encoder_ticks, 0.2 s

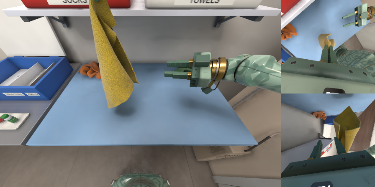R joints 94 70 -79 129 120 -22 146, 494 -104 1025, 36 90 -24, -93 32 -21, 40. L joints 157 28 -99 86 -81 112 155, 467 86 1218, 15 -25 -96, -77 -63 4, 4. Torso joints 202. Base. Head 0 50. Camera 206 0 1229, 64 0 -77, 0 -100 0
3121,2839,1152,3519,3417,1794,3708,40,3839,2369,917,3026,1121,3318,3808,4,202,0,0,2048,2048,2617

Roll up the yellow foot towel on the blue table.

3121,2839,1152,3519,3417,1794,3709,40,3843,2363,914,3021,1127,3319,3938,0,202,0,0,2048,2048,2616
